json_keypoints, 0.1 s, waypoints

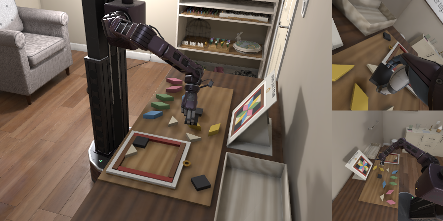R 556 -296 98, -1 5 -100, 26 -96 -5, 52, tips 13 6 105, 20 71 106, 5 71 105, -9 34 52, -18 33 47. Base. Camera 920 -1322 824, -36 76 -54, 89 45 3
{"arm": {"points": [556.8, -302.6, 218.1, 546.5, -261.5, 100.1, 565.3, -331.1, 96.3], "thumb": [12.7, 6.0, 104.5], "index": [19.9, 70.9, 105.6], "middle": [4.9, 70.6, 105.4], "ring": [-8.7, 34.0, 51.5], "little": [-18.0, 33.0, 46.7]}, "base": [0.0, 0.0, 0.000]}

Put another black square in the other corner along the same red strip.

{"arm": {"points": [548.7, -359.4, 218.1, 540.9, -323.4, 100.3, 554.5, -379.4, 96.4], "thumb": [12.7, 9.8, 104.6], "index": [19.6, 70.0, 105.6], "middle": [4.8, 68.7, 104.7], "ring": [-8.9, 34.1, 51.4], "little": [-17.6, 33.0, 46.5]}, "base": [-0.4, 0.1, 0.000]}
